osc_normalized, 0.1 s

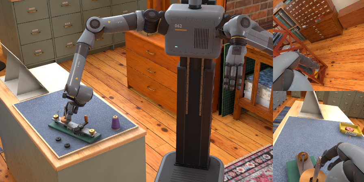R 434 -591 79, 25 -36 -90, -88 -46 -6, 33, tips 16 11 124, 26 76 125, 6 45 63, -13 42 57. L 558 215 433, 0 1 -100, -100 1 0, 96, tips 17 13 122, 29 -106 123, 6 -107 125, -18 -107 121. Base. Camera 1977 252 1094, -85 -26 -45, -27 96 -3

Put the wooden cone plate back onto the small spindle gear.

[0.001, -0.001, -0.012, 0.000, 0.000, 0.000, 0.62, 0.000, 0.000, 0.000, 0.000, 0.000, 0.000, 0.000, 0.000, 0.000, 0.000, 0.000, 0.000, 0.000, 0.000, 0.000, 0.000, 0.000, 0.000, -1.00, 0.000, 0.000, 0.000, 0.000, 0.000, 0.000, 0.000, 0.000, 0.000, 0.000, 0.000, 0.000, 0.000, 0.000, 0.000]
